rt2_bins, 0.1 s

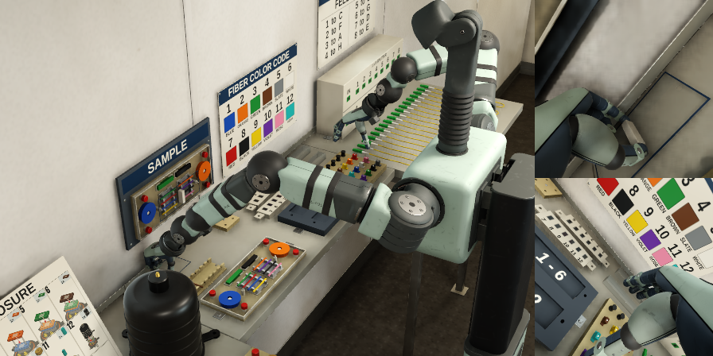R 429 -290 178, 0 1 -100, 100 0 0, 81, tips 13 -10 103, 18 89 104, 3 90 105, -11 90 102. L 670 292 15, 3 0 -100, -100 0 -3, 18, tips 12 -19 105, 12 -62 106, 5 -37 59, -8 -34 53. Base. Camera -364 1410 1194, 46 -72 -52, -85 -52 -2

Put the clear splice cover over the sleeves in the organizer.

0 128 128 128 128 128 128 0 128 128 128 128 128 128 128 128 128 128 128 128 128 127 130 128 128 128 244 128 128 128 128 128 128 128 128 128 128 128 128 128 128 128
